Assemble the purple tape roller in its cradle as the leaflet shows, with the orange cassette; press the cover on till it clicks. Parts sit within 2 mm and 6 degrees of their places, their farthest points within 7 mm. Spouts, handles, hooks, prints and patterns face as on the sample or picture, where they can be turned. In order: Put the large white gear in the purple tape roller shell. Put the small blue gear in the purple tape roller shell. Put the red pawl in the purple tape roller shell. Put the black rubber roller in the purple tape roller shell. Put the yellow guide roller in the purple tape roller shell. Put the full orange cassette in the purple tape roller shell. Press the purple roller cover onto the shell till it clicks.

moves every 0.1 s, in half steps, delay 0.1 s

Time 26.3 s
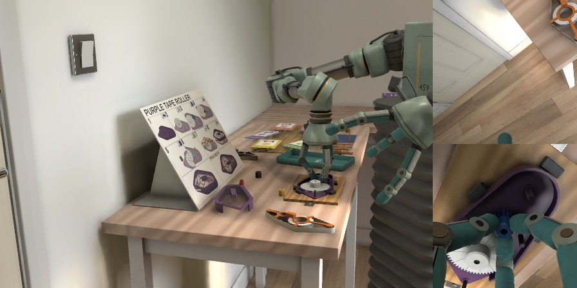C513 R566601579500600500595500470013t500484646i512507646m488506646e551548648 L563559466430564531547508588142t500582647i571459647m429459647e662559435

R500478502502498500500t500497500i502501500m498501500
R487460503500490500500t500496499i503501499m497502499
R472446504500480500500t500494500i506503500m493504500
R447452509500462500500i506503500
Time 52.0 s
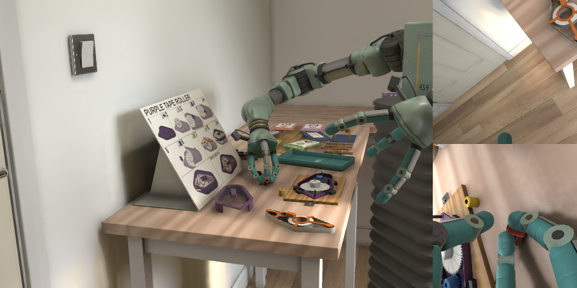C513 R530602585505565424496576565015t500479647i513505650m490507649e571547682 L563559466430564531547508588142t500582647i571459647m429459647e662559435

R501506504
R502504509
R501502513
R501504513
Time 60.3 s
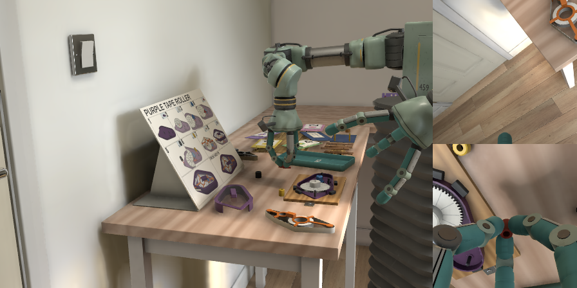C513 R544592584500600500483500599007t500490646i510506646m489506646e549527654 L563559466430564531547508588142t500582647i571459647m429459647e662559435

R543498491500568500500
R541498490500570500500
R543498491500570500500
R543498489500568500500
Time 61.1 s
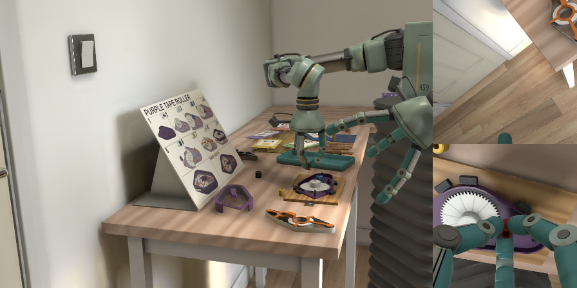C513 R558592580500600500561500579007t500490646i510506646m489506646e548536649 L563559466430564531547508588142t500582647i571459647m429459647e662559435

R552500487500568500500t500511494i486493492m515492491
R554506485500566500500
R554512487500562500500
R541518490500544500500t500509495i487493492m514492492
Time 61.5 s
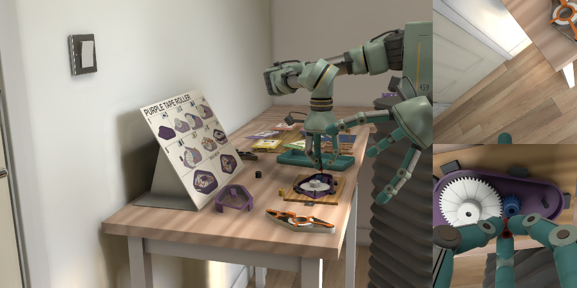C513 R567592577500600500588500548006t500491646i510506646m489506646e548541644 L563559466430564531547508588142t500582647i571459647m429459647e662559435

R526522495500524500500t500508496i488494494m512493493
R511516498t500507497i490495495m511494494
hold
Rt500507496i489495494
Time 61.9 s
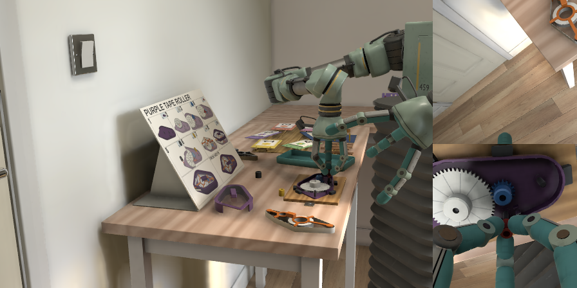C513 R571596576500600500594500534007t500490646i511506646m489506646e549547641 L563559466430564531547508588142t500582647i571459647m429459647e662559435

hold
R502498502
R502498502498500500500
R501500504498504500500
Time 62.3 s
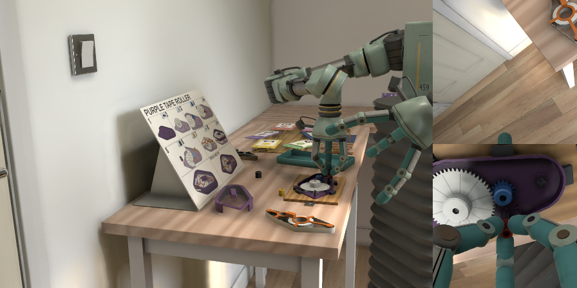C513 R571596576500600500594500534007t500490646i510506646m489506646e549547641 L563559466430564531547508588142t500582647i571459647m429459647e662559435

R499500504498506500500
R499502504500508500500
R500502502500506500500
R502506502
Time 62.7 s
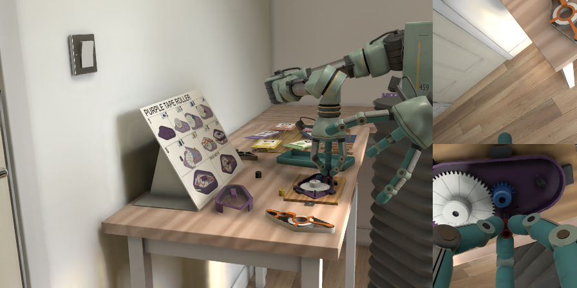C513 R571596576500600500595500531007t500490646i510506646m489506646e549548642 L563559466430564531547508588142t500582647i571459647m429459647e662559435

R502508502
R502510502
R502508502
R502508502
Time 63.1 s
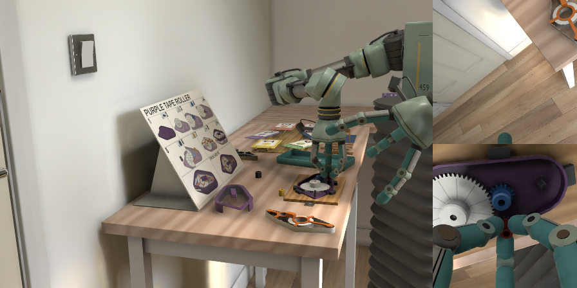C513 R571598576500600500595500530007t500490646i510506646m489506646e549549642 L563559466430564531547508588142t500582647i571459647m429459647e662559435

R502508502
R502510502
R502510502
hold
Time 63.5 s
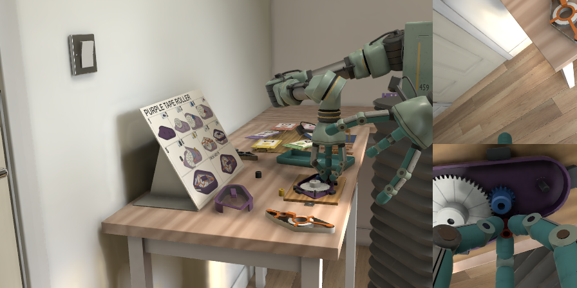C513 R571600576500600500595500530007t500490646i510506646m489506646e550550642 L563559466430564531547508588142t500582647i571459647m429459647e662559435

hold
hold
Rt500504498i494497497m505497497
R502498502t500501500i499500500m501500500
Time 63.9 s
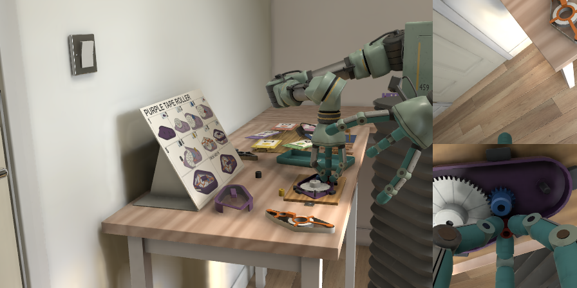C513 R571601576500600500595500530007t500490646i510506646m489506646e550550642 L563559466430564531547508588142t500582647i571459647m429459647e662559435

Rt500498500i501501500m499501500
R502496502t500497500i502501500m497502500
Rt500496499i503502499m496502500
Rt500491500i507504500m492504500
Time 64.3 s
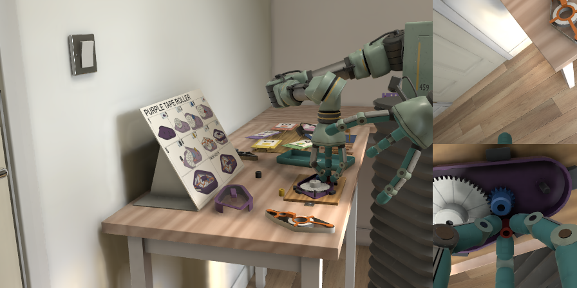C513 R571600576500600500595500530011t500487646i512507647m488507646e550550642 L563559466430564531547508588142t500582647i571459647m429459647e662559435

Rt500487500i511506500m489506500
Rt500489500m491505500
Rt500493500
hold
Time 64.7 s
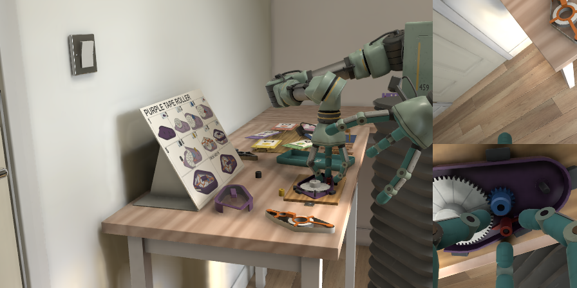C513 R571600576500600500595500530034t500475646i522512646m478513646e550550642 L563559466430564531547508588142t500582647i571459647m429459647e662559435

R500496500
R500482502
R497468503
R480452516500490500500e494470517
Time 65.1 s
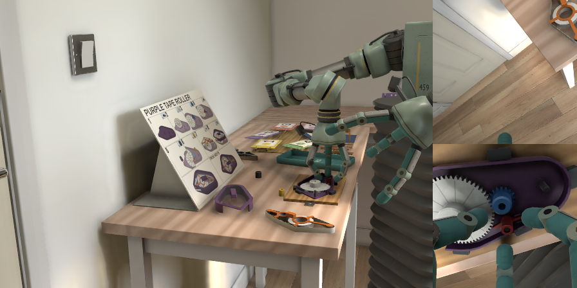C513 R571599576500600500595500530038t500473646i523513646m476513646e550550642 L563559466430564531547508588142t500582647i571459647m429459647e662559435

R459446530500480500500
R434458549500464500500
R415476562500452500500
R405492570500442500500
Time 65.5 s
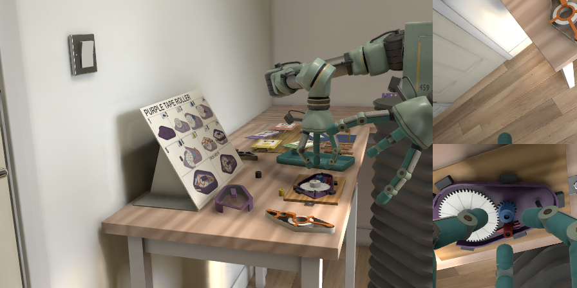C513 R563591581500600500590500543038t500473646i523513646m476514646e549543648 L563559466430564531547508588142t500582647i571459647m429459647e662559435

R403498569500438500500
R403500569500436500500
R404500567500436502500
R403500569500436502500
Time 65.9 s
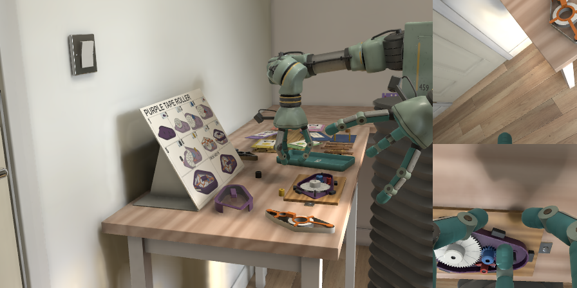C513 R546591593501600500568499573038t500473646i524513646m476514646e553535661 L563559466430564531547508588142t500582647i571459647m429459647e662559435

R404504567500440502500
R418520558500450500500
R437536546500460500500
R461540528500474502500
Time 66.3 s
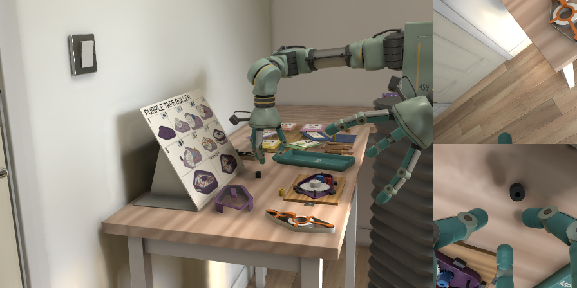C513 R530594604501600500540500591038t500473646i524513646m476513646e556530668 L563559466430564531547508588142t500582647i571459647m429459647e662559435

R483536515
R497522505
hold
hold
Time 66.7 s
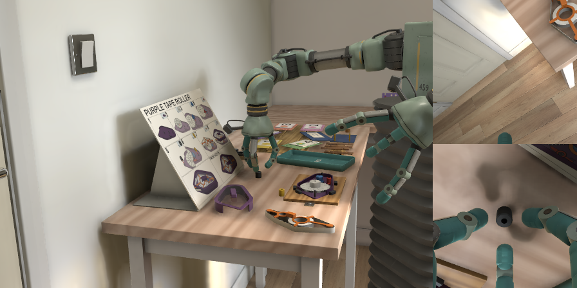C513 R526600606500600500533500595038t500473646i524513646m476513646e557532669 L563559466430564531547508588142t500582647i571459647m429459647e662559435

hold
R502510500t500504500i496498500m503498500
R500522498
R500526498t500504500i496498500m504498500
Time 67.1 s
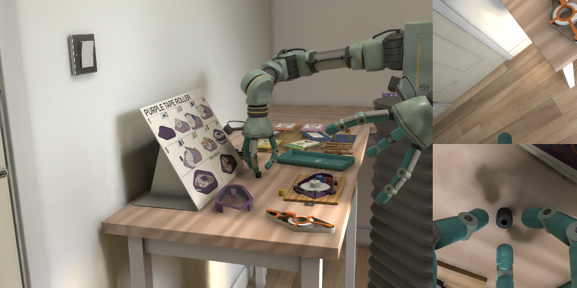C513 R526601606500600500533500595035t500475646i522513647m477513646e557533669 L563559466430564531547508588142t500582647i571459647m429459647e662559435

R502520500t500504500i496498500m504498500
R502510500t500504500i496498500
Rt500504500i496498500m504498500
R502500500t500504500i496498500m504498500
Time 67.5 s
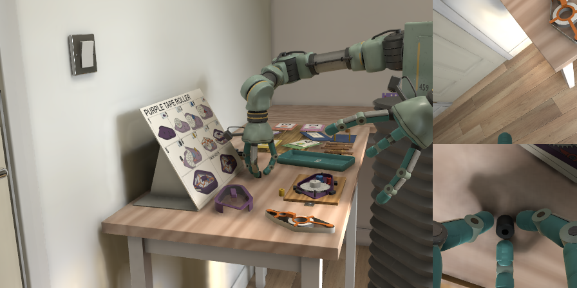C513 R526604606500600500533500595025t500480646i518510647m481511646e557535669 L563559466430564531547508588142t500582647i571459647m429459647e662559435

Rt500504500i496498500
Rt500504500i496497500m504498500
Rt500504500i496497500m504498500
Rt500504500i495497500m504498500
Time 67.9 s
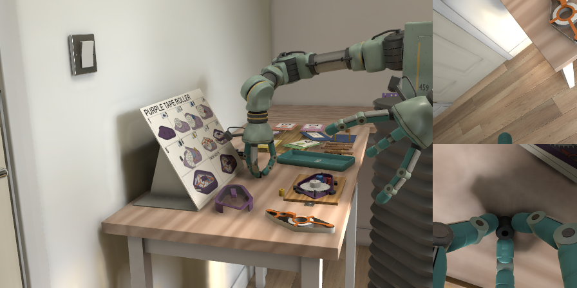C513 R526604606500600500533500594016t500485647i514508647m486509647e557535669 L563559466430564531547508588142t500582647i571459647m429459647e662559435

Rt500502499i496498498m502498499
Rt500507496i490495494m508495495
Rt500511494i485491490m514492491
Rt500513493i484490490m516491490
Rt500512494m516492491
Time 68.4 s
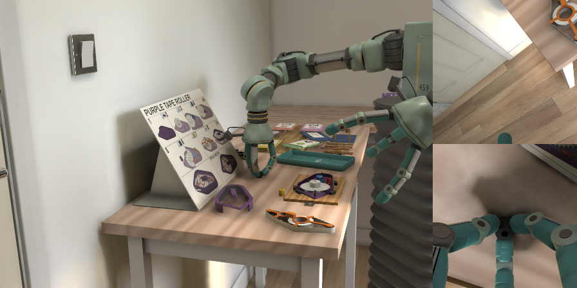C513 R526604606500600500533500595013t500486646i512507646m486507646e557535669 L563559466430564531547508588142t500582647i571459647m429459647e662559435

hold
hold
R502486500
R502472500
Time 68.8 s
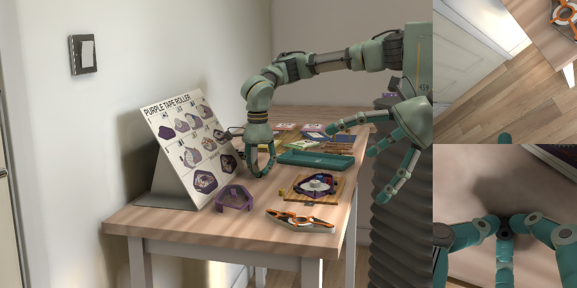C513 R526604606500600500533500594012t500486646i512507646m487507646e557535669 L563559466430564531547508588142t500582647i571459647m429459647e662559435

R505450495502498500500
R512434484502496500500
R528438455500494500500
R545454426500492500500
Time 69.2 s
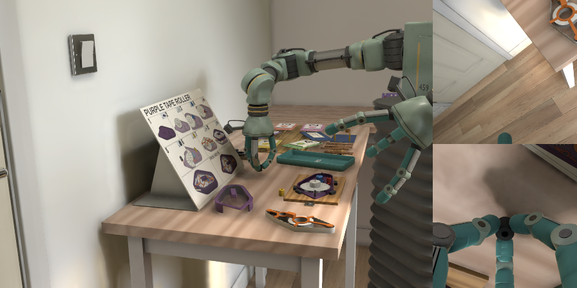C513 R527598605500600501532500595012t500486646i512507646m487507646e557531668 L563559466430564531547508588142t500582647i571459647m429459647e662559435

R557474404500492500500
R562488395500490500500
R564496391500490498500
R566498391498490498500
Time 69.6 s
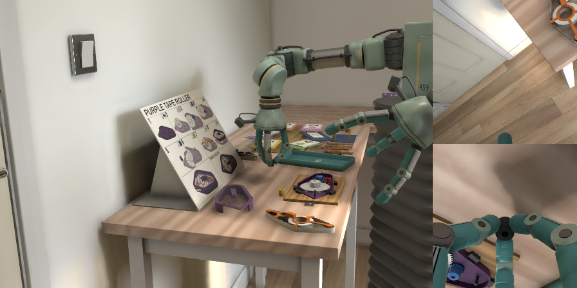C513 R535592590499600501527500596012t500486646i512507646m487507646e551530659 L563559466430564531547508588142t500582647i571459647m429459647e662559435

R566498393498490500500
R566498393498490500500
R566498393500490500500
R563500397500490500500e485520388
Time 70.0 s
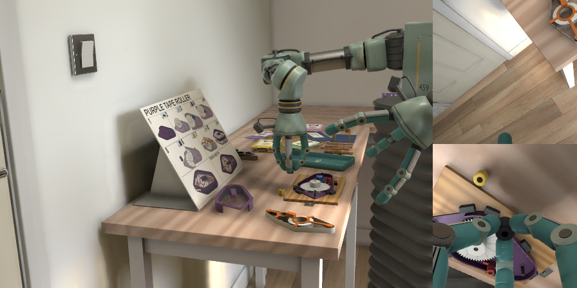C513 R546592571500600500521500598012t500486646i512507646m487507646e545532641 L563559466430564531547508588142t500582647i571459647m429459647e662559435

R554506409498492500500
R544512428498494500500
R530518455
R517520479
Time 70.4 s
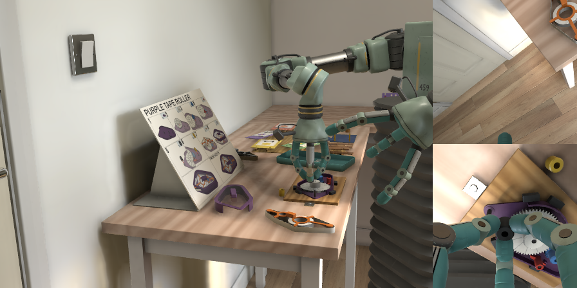C513 R556593554500600500516500599012t500486646i512507646m487507646e544535624 L563559466430564531547508588142t500582647i571459647m429459647e662559435

R507516495
hold
hold
hold
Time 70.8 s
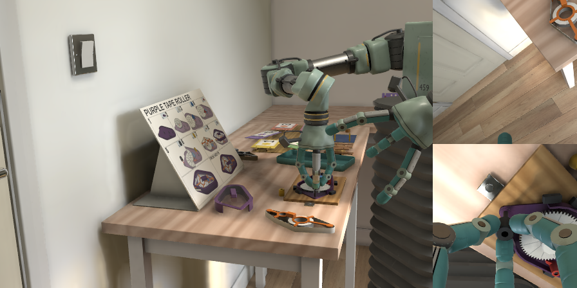C513 R558596551500600500515500599012t500486646i512507646m487507646e544538620 L563559466430564531547508588142t500582647i571459647m429459647e662559435

hold
R500500502
R498504502
R497508503
R499510504502500502500
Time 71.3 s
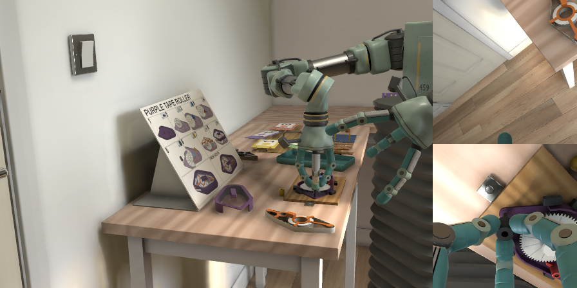C513 R558597551500600500516500599012t500486646i512507646m487507646e544538620 L563559466430564531547508588142t500582647i571459647m429459647e662559435

R502510502
R502510502
R502510502
R502510502
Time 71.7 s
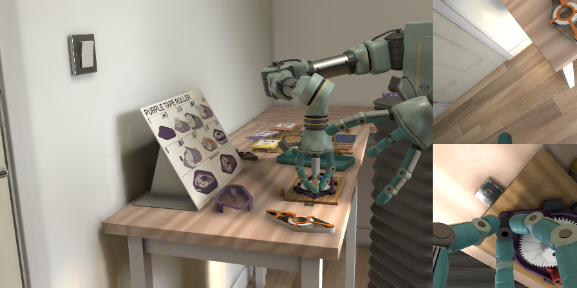C513 R558599551499600501516499599012t500486646i512507646m487507646e544539620 L563559466430564531547508588142t500582647i571459647m429459647e662559435

R502512502
R502510502
R502506502
hold
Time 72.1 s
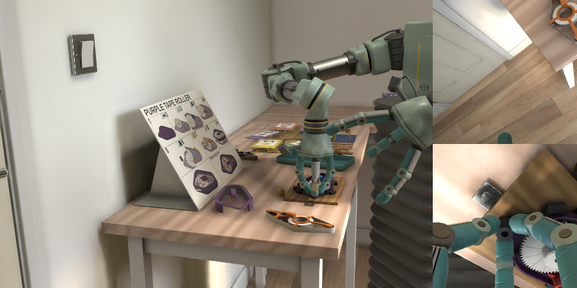C513 R558601551499600501516499599012t500486646i512507646m487507646e545540620 L563559466430564531547508588142t500582647i571459647m429459647e662559435

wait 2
Rt500506497i492496496m508497496
Rt500501500i499500500m501500500
R500496502t500498500i501501500m499501500
R502494502t500497500i502501500m498501500
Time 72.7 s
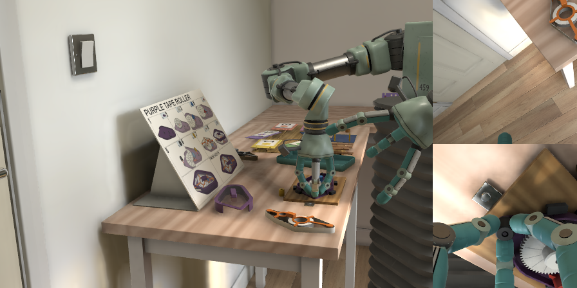C513 R558602551499600501516500599014t500486646i512507647m486508646e545540620 L563559466430564531547508588142t500582647i571459647m429459647e662559435

R502486502t500496500i503501500m497501500
R500476502t500492500i508504500m493504500
R490458508498496500500t500492500i508504500m493504500
R475446519498488500500t500494500i506504500m495503500
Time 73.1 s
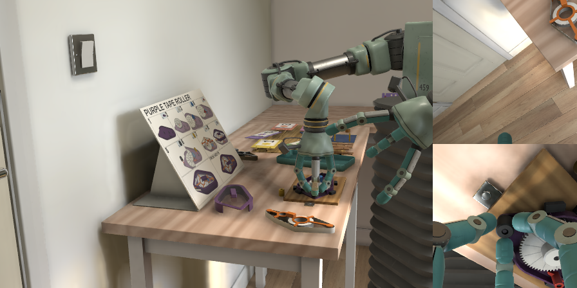C513 R557600551499600501516500599022t500481646i516509647m483510646e544539620 L563559466430564531547508588142t500582647i571459647m429459647e662559435

R445450539500476500500
R420470557500462498500
R411502563500458498500
R420526557500462500500t500499500
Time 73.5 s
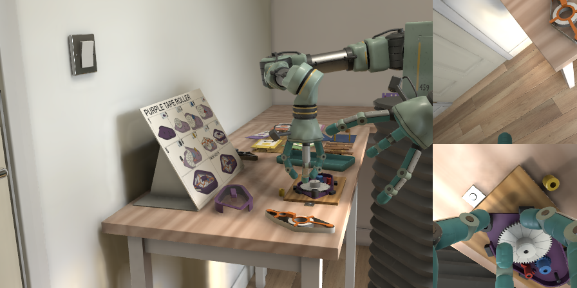C513 R549592557499600500503500600034t500475646i522513647m478512646e543532627 L563559466430564531547508588142t500582647i571459647m429459647e662559435

R449540538500474500500
R475538519
R494526507
hold
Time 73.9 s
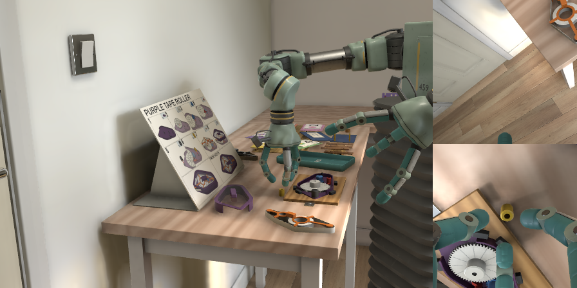C513 R539598564500600500485500599035t500474646i522513647m478512646e544532634 L563559466430564531547508588142t500582647i571459647m429459647e662559435

hold
hold
R500510502500496500500t500503501i496498500m503499501
R500522502500494500500t500504501i495497500m504498501
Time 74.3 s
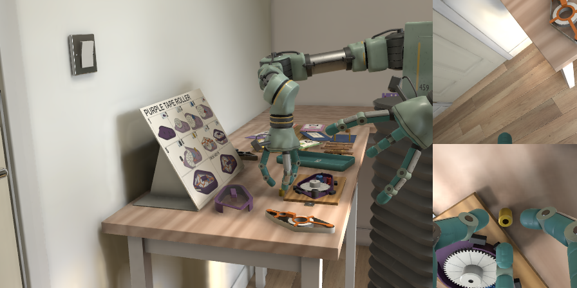C513 R538600564500600500485500599035t500474646i522513647m478512646e544533634 L563559466430564531547508588142t500582647i571459647m429459647e662559435

R500526502500494502500t500505500m504498500
R502520502498496502500t500506500i495497500m505497500
R502510502t500506500i495497500m505497500
R501504504500498500500t500505500i495497500m505497500
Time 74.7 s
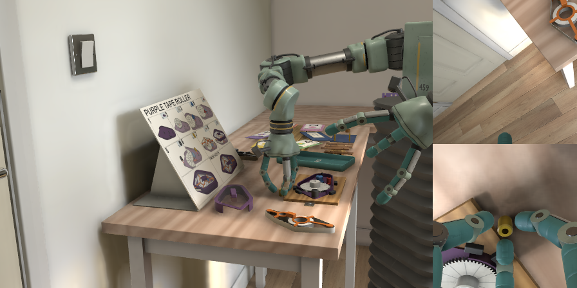C513 R538604564500600500482500598023t500480647i516510647m482510647e544535633 L563559466430564531547508588142t500582647i571459647m429459647e662559435

Rt500506500i495497500m505497500
Rt500506500i495497500m505497500
Ri495497500m505497500
Rt500502499i497498498m503498498
